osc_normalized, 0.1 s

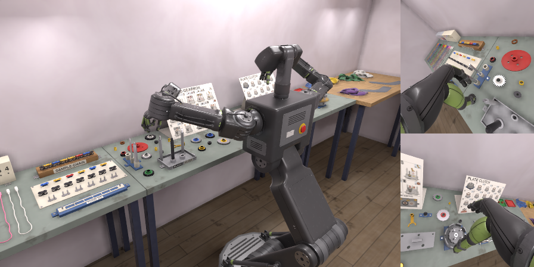R 457 -431 323, 9 15 -98, 86 -51 0, 96, tips 15 -12 123, 21 106 124, 4 106 125, -13 107 122, -28 104 102. L 495 363 198, -1 1 -100, -47 -88 0, 28, tips 15 -26 124, 24 -69 125, 6 -69 125, -10 -40 66, -21 -39 59. Base. Camera -664 983 769, 71 -57 -42, -62 -78 -1

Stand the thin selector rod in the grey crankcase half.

[0.000, 0.000, 0.000, 0.000, 0.000, 0.000, -1.00, 0.000, 0.000, 0.000, 0.000, 0.000, 0.000, 0.000, 0.000, 0.000, 0.000, 0.000, 0.000, 0.000, 0.000, 0.000, 0.081, 0.109, -0.004, 0.000, 0.000, 0.000, 0.38, 0.000, 0.007, 0.000, 0.000, 0.000, 0.000, 0.000, -0.006, -0.006, 0.000, 0.000, 0.000, 0.000, 0.000, 0.000, 0.000, 0.000, 0.000]
